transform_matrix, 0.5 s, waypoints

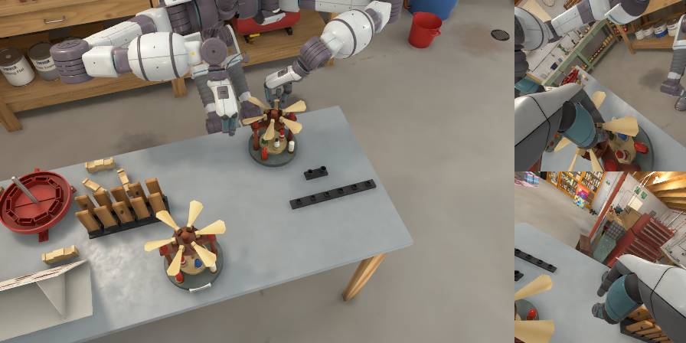R 655 -204 272, 4 -1 -100, 96 -27 4, 7, tips 21 39 154, 23 78 155, 9 54 93. L 572 15 209, 14 -8 -99, 38 92 -2, 0, tips 21 -46 153, 26 -71 155, 9 -56 79. Base. Camera 1475 -479 1299, -50 23 -83, 42 91 0
right matrix: 0.272 0.961 0.042 0.655 0.962 -0.272 -0.013 -0.204 -0.001 0.044 -0.999 0.272; gripper: 0.007; thumb: 0.021 0.039 0.154; index: 0.023 0.078 0.155; middle: 0.009 0.054 0.093
left matrix: -0.914 0.382 0.137 0.572 0.375 0.924 -0.075 0.015 -0.155 -0.017 -0.988 0.209; gripper: 0.000; thumb: 0.021 -0.046 0.153; index: 0.026 -0.071 0.155; middle: 0.009 -0.056 0.079
base: 0.000 0.000 0.000

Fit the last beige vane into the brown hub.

right matrix: 0.272 0.961 0.042 0.655 0.962 -0.272 -0.012 -0.204 0.000 0.044 -0.999 0.272; thumb: 0.022 0.039 0.154; index: 0.023 0.078 0.154
left matrix: -0.926 0.376 -0.041 0.573 0.374 0.926 0.056 0.013 0.059 0.037 -0.998 0.211; thumb: 0.029 -0.080 0.138; index: 0.030 -0.039 0.139
